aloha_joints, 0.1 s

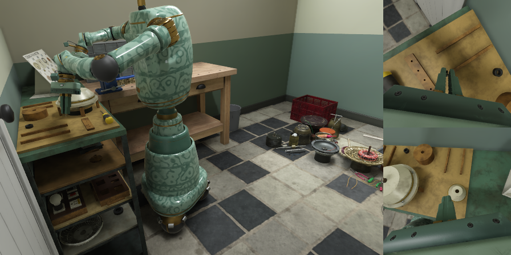R joints 59 87 -57 137 85 -66 -132, 431 -302 988, 52 24 -82, 42 -91 0, 0. L joints 79 24 -82 99 100 -130 -14, 514 131 906, 25 27 -93, 75 -66 1, 8. Torso joints 311. Base. Camera 487 1223 1237, -42 -80 -42, -87 49 -5
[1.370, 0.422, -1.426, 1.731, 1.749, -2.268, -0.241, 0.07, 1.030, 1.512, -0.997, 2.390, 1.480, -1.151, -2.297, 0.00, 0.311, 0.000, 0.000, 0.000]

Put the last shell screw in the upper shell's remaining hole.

[1.406, 0.428, -1.412, 1.720, 1.914, -2.229, -0.060, 0.05, 1.030, 1.512, -0.997, 2.390, 1.481, -1.151, -2.297, 0.00, 0.311, 0.000, 0.000, 0.000]
